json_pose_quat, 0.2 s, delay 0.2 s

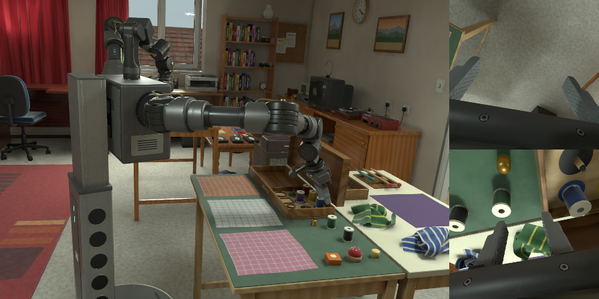R 622 -471 104, 36 -12 -92, 32 95 0, 46. L 356 423 318, 0 0 -100, 0 100 0, 110. Base. Camera -404 -1409 642, 51 82 -27, 86 -51 5
{"right": {"position": [0.622, -0.471, 0.104], "rotation": [0.193, 0.161, 0.967, -0.032], "gripper": 0.046}, "left": {"position": [0.356, 0.423, 0.318], "rotation": [0.000, 0.000, 1.000, 0.000], "gripper": 0.110}, "base": [0.000, 0.000, 0.000]}

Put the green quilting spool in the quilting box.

{"right": {"position": [0.627, -0.514, 0.046], "rotation": [0.194, 0.161, 0.967, -0.032], "gripper": 0.049}, "left": {"position": [0.356, 0.423, 0.317]}}
